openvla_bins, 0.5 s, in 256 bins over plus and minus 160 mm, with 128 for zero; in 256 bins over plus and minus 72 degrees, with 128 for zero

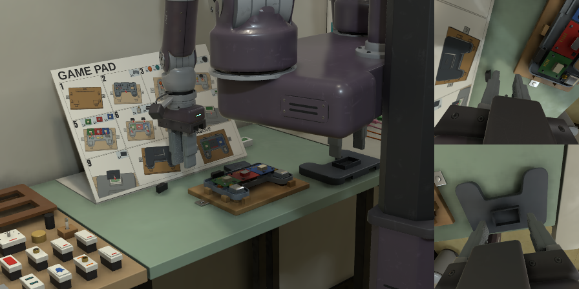R 292 7 1474, 4 95 32, 76 -23 60, 72. L -72 33 1410, 4 95 32, 76 18 -62, 26. Base. Camera 546, -4 -95 -32

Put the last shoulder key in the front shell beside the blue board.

128 128 128 128 128 128 195 93 143 132 127 116 124 70 128 128 128
